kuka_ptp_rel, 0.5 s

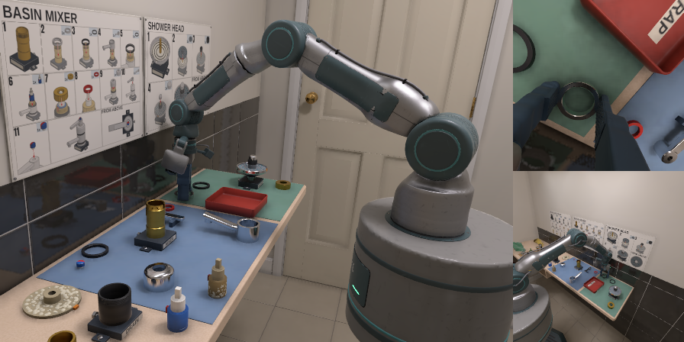R joints 31 59 70 6 54 -39, 621 -326 12, 0 9 -100, -8 99 9, 58. Torso joints 169. Base. Camera 396 844 472, 1 -95 -30, -100 -3 7

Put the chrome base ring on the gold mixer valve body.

PTP_REL {A1 -0.30, A2 -1.99, A3 1.08, A4 -0.17, A5 0.81, A6 0.56}
GRIP(52.8)
